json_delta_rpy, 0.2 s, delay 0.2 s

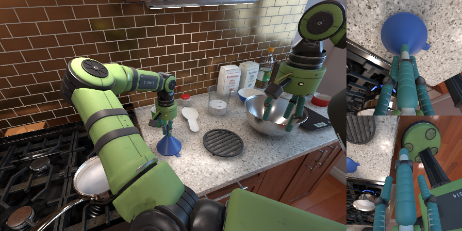R 410 46 281, 0 0 -100, 0 -100 0, 56. L 449 410 87, 0 0 -100, 39 -92 0, 18. Camera -31 149 552, 74 36 -57, 41 -91 -3

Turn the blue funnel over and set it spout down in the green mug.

{"right": {"position": {"x": 4.1, "y": 1.2, "z": 1.0}, "rotation": {"roll": 1.4, "pitch": -0.1, "yaw": 0.0}, "grip": 0.45}, "left": {"position": {"x": -0.2, "y": -0.1, "z": 5.9}, "rotation": {"roll": -0.7, "pitch": 0.0, "yaw": 0.0}, "grip": 0.00}}
